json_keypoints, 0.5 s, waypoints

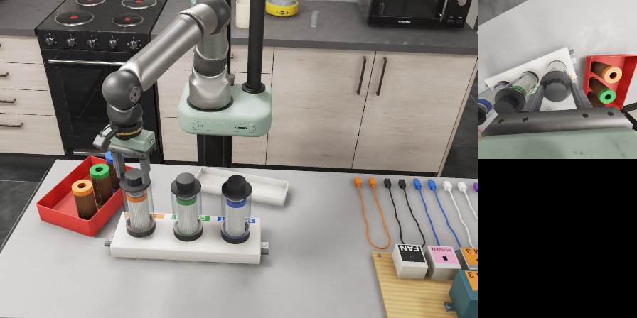R 652 -116 216, 0 0 -100, -26 -96 0, 55. Base. Camera 1514 161 911, -81 -3 -59, -5 100 2
{"arm": {"points": [652.1, -115.7, 335.7, 662.1, -79.8, 215.7, 642.4, -151.8, 215.7]}, "base": [0.0, 0.0, 0.000]}

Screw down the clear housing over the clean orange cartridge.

{"arm": {"points": [651.1, -114.5, 334.9, 640.2, -78.8, 214.9, 662.4, -150.2, 215.0]}, "base": [0.0, 0.1, 0.000]}
